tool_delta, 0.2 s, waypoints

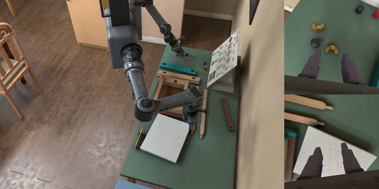R 261 1292 877, 5 100 4, 18 3 -98, 42. L 317 1410 1681, 62 79 -2, -3 -1 -100, 45. Base. Camera 1464, -2 75 66, 100 2 0

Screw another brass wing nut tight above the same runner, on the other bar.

R500500500 L501501527500500501500 B500500500
